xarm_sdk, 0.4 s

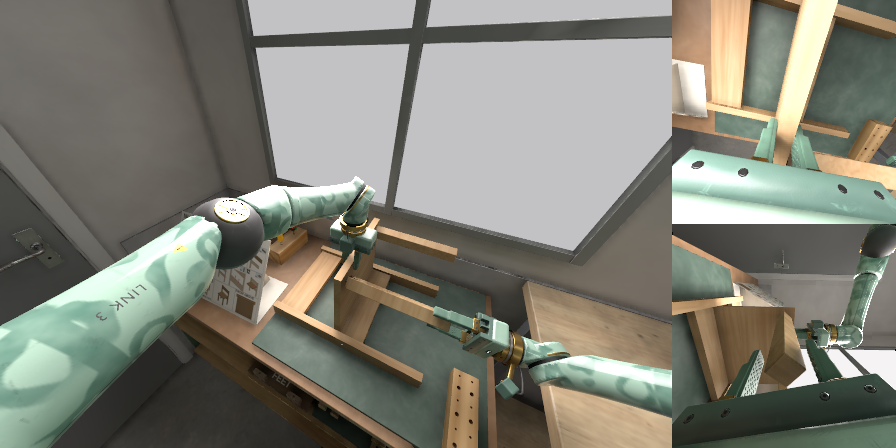R 416 -205 260, 40 92 1, -23 9 97, 60. L 561 -11 275, 0 1 -100, -41 -91 0, 20. Base. Head 3 36. Camera 120 5 734, 80 5 -59, 6 -100 0
right.set_servo_cartesian([415.7, -204.6, 259.8, 89.7, 14.3, 156.3])
right.set_gripper_position(460)
left.set_servo_cartesian([561.5, -11.2, 274.9, -179.8, 0.4, -24.1])
left.set_gripper_position(153)
base.move(0.0, 0.0, 0.0)
head.move(3.4, 36.4)

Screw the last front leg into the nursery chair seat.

right.set_servo_cartesian([414.9, -205.4, 259.5, 89.7, 68.2, 155.8])
left.set_servo_cartesian([561.1, -12.2, 275.2, -180.0, 0.3, -24.3])
left.set_gripper_position(0)
